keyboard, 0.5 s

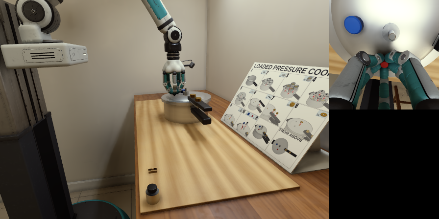R 39 185 898, 0 100 0, -56 0 -83, 13, tips 0 -14 147, 14 -5 146, 9 12 147, -9 12 147, -13 -5 147. Base. Camera 328, -1 30 96, 100 4 0

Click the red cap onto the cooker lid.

> f15 z17 thumb 0 20 -18 index -26 9 -28 middle -16 -21 -28 ring 15 -21 -28 little 25 9 -28
